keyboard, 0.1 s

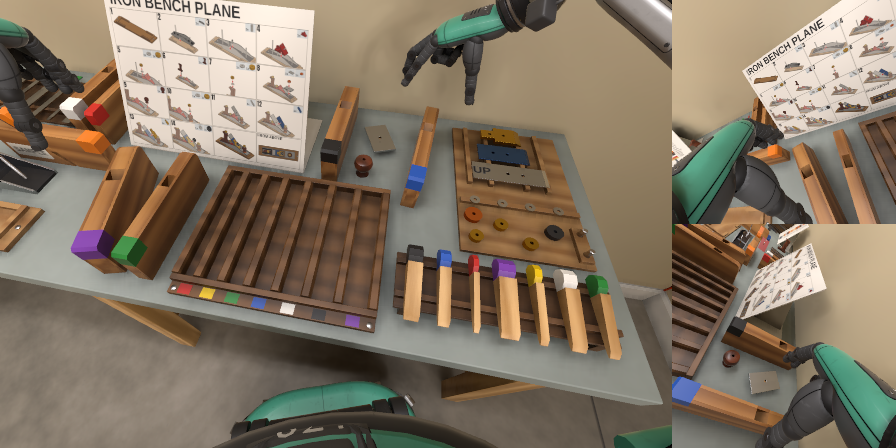R 190 306 503, -4 100 3, -89 -5 45, 96, tips 15 -12 123, 24 105 124, 6 106 125, -10 40 66, -22 39 59. L -359 245 337, 0 100 0, 14 0 -99, 96, tips 15 12 123, 21 -106 124, 4 -106 125, -13 -107 122, -28 -104 102. Base. Camera 1276, 2 83 56, 100 -2 0

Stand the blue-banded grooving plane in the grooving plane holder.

R> d1 r1 s4 q2 l1
